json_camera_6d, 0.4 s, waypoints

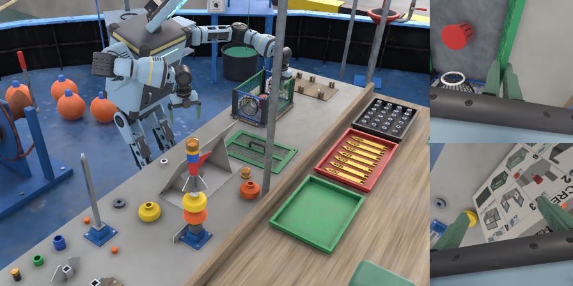R -130 -107 1808, 1 81 58, 94 -20 27, 110. L 379 -319 2398, 0 82 58, 81 34 -48, 7. Base. Camera 1300, 0 -82 -58
{"right": {"position": [-0.130, -0.107, 1.808], "rotation": [-0.338, -0.546, 0.766, 0.941, -0.201, 0.272], "gripper": 0.110}, "left": {"position": [0.379, -0.319, 2.398], "rotation": [0.590, -0.465, 0.660, 0.807, 0.340, -0.483], "gripper": 0.007}, "base": [0.000, 0.000, 0.000]}

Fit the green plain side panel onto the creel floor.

{"right": {"position": [-0.130, -0.107, 1.808], "rotation": [-0.338, -0.546, 0.766, 0.941, -0.201, 0.272], "gripper": 0.110}, "left": {"position": [0.379, -0.308, 2.405], "rotation": [0.591, -0.466, 0.659, 0.807, 0.339, -0.484], "gripper": 0.000}, "base": [0.000, 0.000, 0.000]}
